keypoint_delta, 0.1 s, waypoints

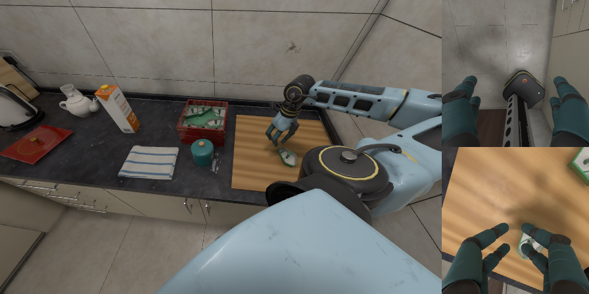R 231 454 402, 0 100 0, 91 0 42, 18, tips 19 -17 131, 19 17 131, -19 17 131, -19 -17 131. L -464 358 -155, 0 100 0, 14 0 99, 112, tips 19 66 131, 19 -66 131, -19 -66 131, -19 66 131. Base. Head -40 52. Camera 1299, 0 78 62, 100 0 0

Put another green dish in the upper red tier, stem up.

R552514458501500509498500486t500500500i500500500m500499499r500501500 L499500499501500501500501501 B500500500 E503500
